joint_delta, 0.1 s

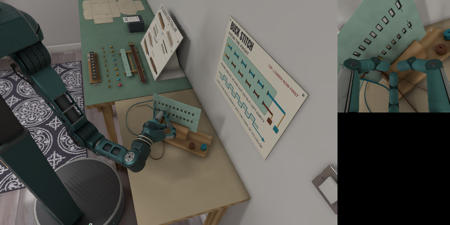R joints 88 24 83 106 -95 90, 336 -409 128, 91 -1 -41, -39 -33 -86, 16, tips 0 -17 136, 14 8 137, -14 8 136. Torso joints 581. Base. Camera -194 -753 889, 56 37 -74, 59 -81 4

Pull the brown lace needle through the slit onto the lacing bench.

R496458596458589597501t500499501i500500500m500500500
